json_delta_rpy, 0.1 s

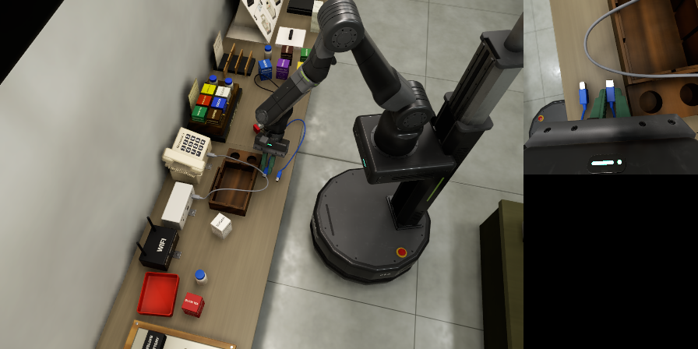R 521 54 15, 22 44 -87, 89 -45 0, 14. Base. Camera 627 832 1253, -6 -52 -85, -99 11 0

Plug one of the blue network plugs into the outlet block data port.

{"arm": {"position": {"x": -0.5, "y": 0.1, "z": 11.1}, "rotation": {"roll": 0.4, "pitch": -0.6, "yaw": -0.5}, "grip": 0.04}}
